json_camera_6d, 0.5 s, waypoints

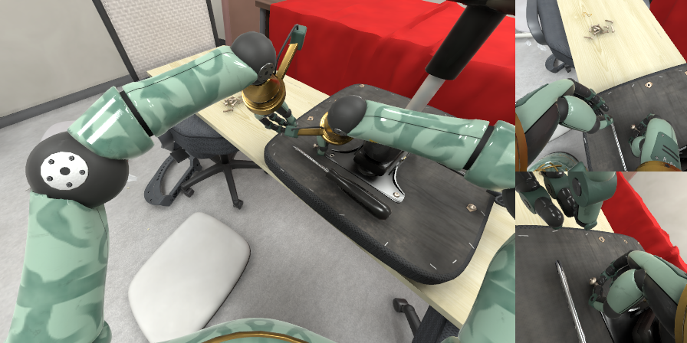R 150 -54 507, 2 59 80, 30 -77 56, 0, tips 15 32 90, 16 45 92, 5 37 54. L 67 -95 437, 72 34 60, 61 10 -79, 6, tips 14 -35 104, 18 -55 106, 3 -53 105. Camera 422, 0 -63 -78
{"right": {"position": [0.150, -0.054, 0.507], "rotation": [-0.954, -0.231, 0.189, 0.299, -0.770, 0.564], "gripper": 0.000, "thumb": [0.015, 0.032, 0.090], "index": [0.016, 0.045, 0.092], "middle": [0.005, 0.037, 0.054]}, "left": {"position": [0.067, -0.095, 0.437], "rotation": [0.328, -0.935, 0.133, 0.608, 0.101, -0.788], "gripper": 0.006, "thumb": [0.014, -0.035, 0.104], "index": [0.018, -0.055, 0.106], "middle": [0.003, -0.053, 0.105]}}

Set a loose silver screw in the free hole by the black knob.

{"right": {"position": [0.149, -0.057, 0.504], "rotation": [-0.954, -0.233, 0.189, 0.299, -0.770, 0.563], "gripper": 0.000, "thumb": [0.015, 0.035, 0.089], "index": [0.016, 0.041, 0.090], "middle": [0.005, 0.037, 0.054]}, "left": {"position": [0.067, -0.095, 0.438], "rotation": [0.328, -0.935, 0.133, 0.608, 0.101, -0.788], "gripper": 0.009, "thumb": [0.014, -0.036, 0.104], "index": [0.018, -0.059, 0.106], "middle": [0.003, -0.058, 0.105]}}
